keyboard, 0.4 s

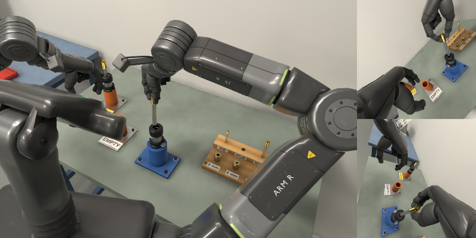R -58 428 537, 0 100 0, -38 0 92, 6, tips 15 36 124, 24 57 125, 6 57 125, -10 43 56, -22 42 51. L -248 449 575, 1 100 0, -67 0 -74, 46, tips 15 -16 124, 24 -77 126, 6 -77 125, -10 -40 66, -22 -39 60. Camera 710, 1 69 73, 100 -2 0

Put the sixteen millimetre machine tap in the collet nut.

R> d1 f2 x6
